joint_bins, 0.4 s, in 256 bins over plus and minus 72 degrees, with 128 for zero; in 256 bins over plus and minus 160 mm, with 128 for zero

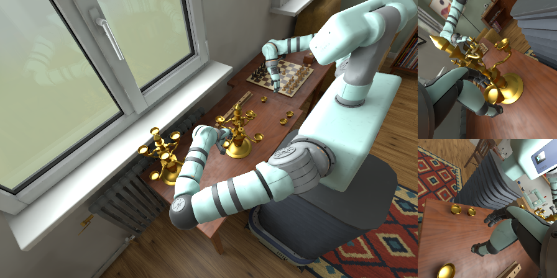R joints 52 76 -55 89 -97 111 30, 408 -346 163, 0 0 -100, -70 71 0, 53, tips 13 6 104, 20 72 105, 5 72 105. L joints 52 66 -56 122 105 -56 -14, 392 122 172, 2 -9 -100, -8 99 -9, 53, tips 13 -6 104, 20 -72 105, 6 -72 105. Torso joints 259. Base. Camera 37 536 909, 46 -41 -79, -76 -64 -11

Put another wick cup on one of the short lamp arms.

128 128 128 128 128 128 128 167 128 128 128 128 128 128 128 128 128 132 131 130 130 133 126 130 166 128 128 128 128 128 128 128 128 128 128 128 128 128
